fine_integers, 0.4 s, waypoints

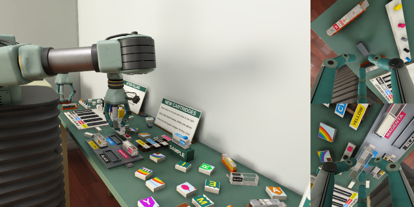R 415 -154 74, 3 0 -100, -100 1 -3, 28, tips 0 -22 146, 19 11 146, -19 11 146. L 348 415 49, 0 -9 -100, 100 0 0, 32, tips 0 24 146, 21 -12 146, -21 -12 146. Base. Camera 64 -918 390, 55 79 -26, 83 -56 5
41495,-15448,7403,-21932,22172,-418,2828,0,-2246,14649,1908,1098,14597,-1888,1118,14603,34755,41454,4871,21756,21755,-1035,3210,0,2395,14611,2108,-1216,14644,-2057,-1208,14645,0,0,0

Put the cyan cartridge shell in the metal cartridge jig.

40542,-15423,5997,-21974,22177,-373,1163,0,-1450,14373,1409,599,14397,-1488,618,14403,34797,41448,4851,21758,21759,-1033,3263,0,2409,14615,2142,-1229,14656,-2083,-1235,14657,-16,-7,0
